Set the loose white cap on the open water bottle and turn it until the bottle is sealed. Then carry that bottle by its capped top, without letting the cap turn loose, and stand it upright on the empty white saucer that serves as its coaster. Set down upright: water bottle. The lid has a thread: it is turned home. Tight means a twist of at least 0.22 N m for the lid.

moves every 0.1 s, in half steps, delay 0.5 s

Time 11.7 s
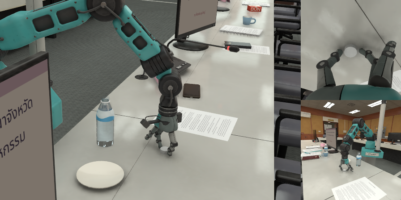C523 R518660522500600500446500584038t500473622i519581613m500526623r481581613

Rt500504500i500504497m500497500r500504497
Rt500505500m500495500
Rt500505500
Rt500505500m500495500
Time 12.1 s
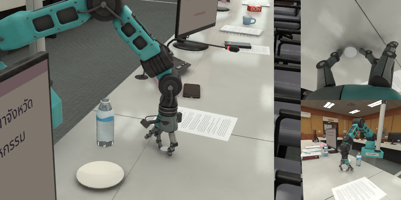C523 R518660522500600500446500584038t500473622i519582612m500526623r481582612

Rt500505500m500495500
Rt500503500m500495500
Rt500503499i500501499m500495498r500501499
Rt500507497i500499501m500489496r500499501
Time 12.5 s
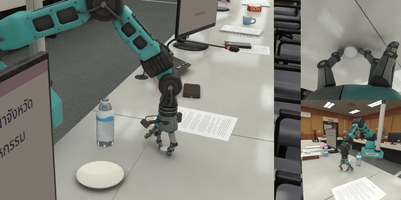C523 R518660522500600500446500584032t500476622i519584611m500523623r481584611

Rt500511496i500496503m500484494r500496503
Ri500494505m500485495r500494505
Ri500494504m500485495r500494504
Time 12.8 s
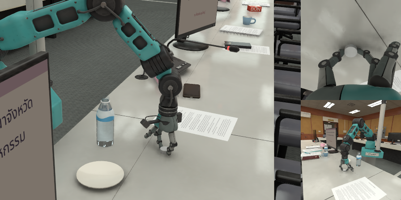C523 R518660522500600500446500584027t500478622i519585610m500520624r481585610

Ri500495504r500495504
Ri500494504r500494504
Ri500494504r500494504
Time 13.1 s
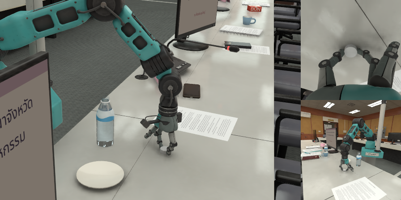C523 R518660522500600500446500584025t500479622i519584611m500519623r481584611

Ri500497502r500497502
Ri500498501r500498501
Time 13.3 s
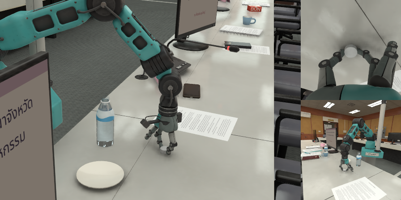C523 R518660522500600500446500584025t500479621i519580614m500519623r481580614

hold
hold
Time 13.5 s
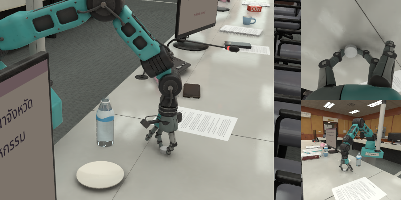C523 R518660522500600500446500584025t500479621i519577616m500519623r481577616

R500480500i500497501r500498501
R497456501
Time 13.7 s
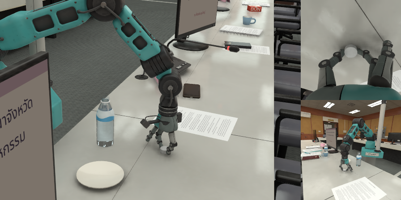C523 R518660522500600500446500584025t500479621i519573618m500519623r481573618

R490428503i500497502r500497501
R482410504500498500500i500496502r500497501
R464402507500488500500
R448402510502480501500i500499500r500496502
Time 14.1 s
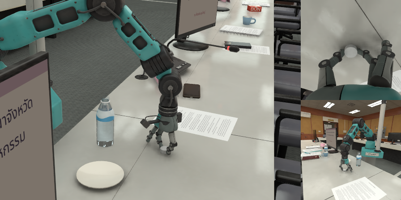C523 R517660522500600500446500584025t500479621i519572619m500519623r481572619

R440404513501478503500i500499500
R436406514499478502500
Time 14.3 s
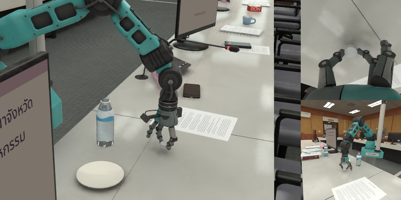C523 R517654522500600500446500584025t500479621i519569620m500519623r481571620

R433408515500480500500
R429412516500480500500
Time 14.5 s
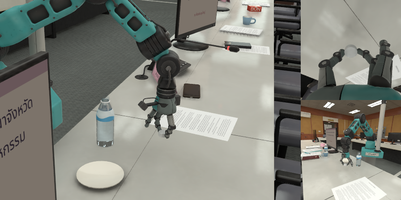C523 R514643523500600500444500583025t500479621i519568621m500519623r481568620

R416440517499478502500
R400472518499478502500
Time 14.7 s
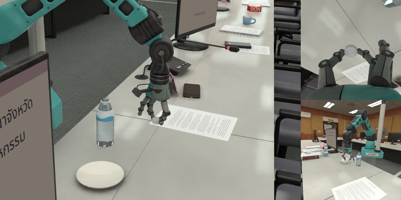C523 R508632524501600500438500578025t500479621i519566621m500519623r481567621

R402502519499480502500
R413520519499482502500
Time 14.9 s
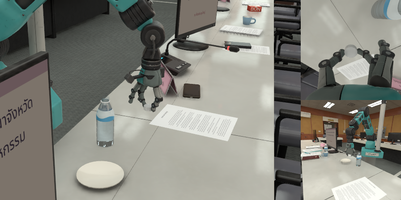C523 R501621526500600500431500573025t500479621i519566622m500519623r481565622

R436520514502488501500
R457514508502492501500
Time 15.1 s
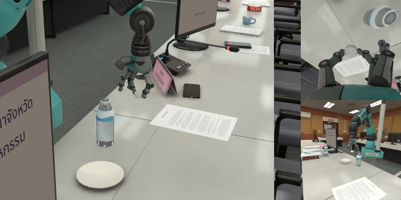C523 R492612528501600500426501567025t500479621i519566622m500519623r481565622

R480508504
hold
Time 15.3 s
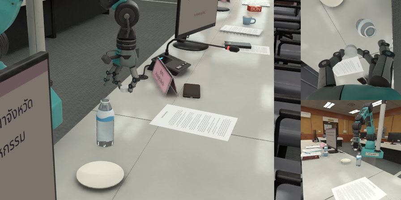C523 R481611530501600500420501560025t500479621i519566622m500519623r481565622

hold
hold
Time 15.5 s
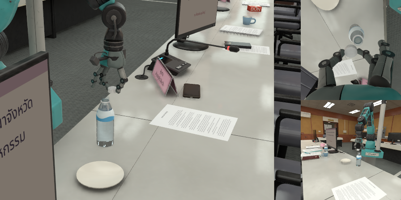C523 R472614532500600500417500555025t500479621i519566622m500519623r481565622

R500500500
hold
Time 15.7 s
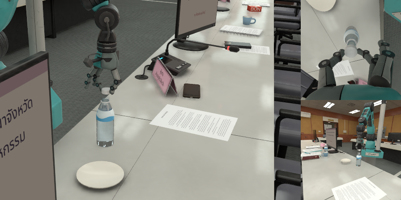C523 R468615532500600500415500553025t500479621i519566622m500519623r481565622

hold
R500508500
R501514498
R501514498
